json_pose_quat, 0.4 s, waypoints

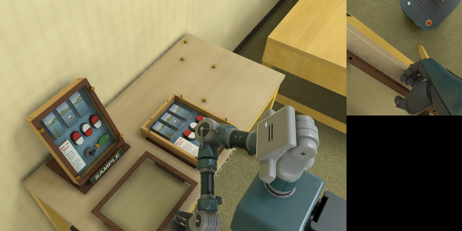R 334 53 52, 92 0 -39, -39 0 -92, 34, tips 15 23 124, 21 71 125, 4 71 125, -12 72 122, -27 74 109. Base. Camera 31 494 1326, 37 -52 -77, -81 -58 0
{"arm": {"position": [0.334, 0.053, 0.052], "rotation": [0.392, -0.589, 0.588, -0.391], "gripper": 0.034, "thumb": [0.015, 0.023, 0.124], "index": [0.021, 0.071, 0.125], "middle": [0.004, 0.071, 0.125], "ring": [-0.012, 0.072, 0.122], "little": [-0.027, 0.074, 0.109]}, "base": [0.000, 0.000, 0.000]}

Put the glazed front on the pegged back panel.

{"arm": {"position": [0.342, 0.051, 0.045], "thumb": [0.015, 0.022, 0.124], "middle": [0.004, 0.071, 0.126]}}
